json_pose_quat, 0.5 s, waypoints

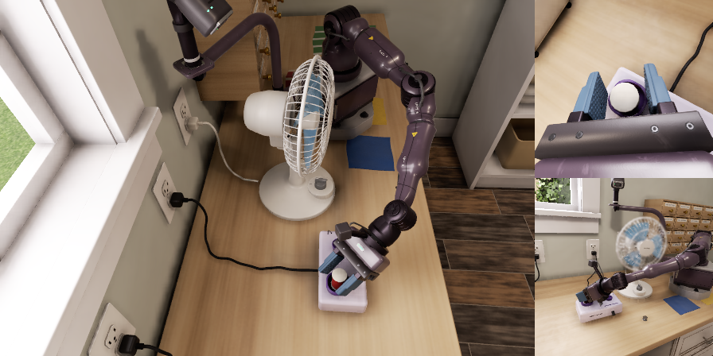R 429 -455 92, -11 -82 -56, -99 14 0, 47. Camera 643 -735 802, -55 37 -75, 63 77 -8
{"arm": {"position": [0.429, -0.455, 0.092], "rotation": [0.354, 0.580, -0.666, 0.308], "gripper": 0.047}}

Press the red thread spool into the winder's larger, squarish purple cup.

{"arm": {"position": [0.431, -0.437, 0.132], "rotation": [0.355, 0.579, -0.667, 0.306], "gripper": 0.094}}
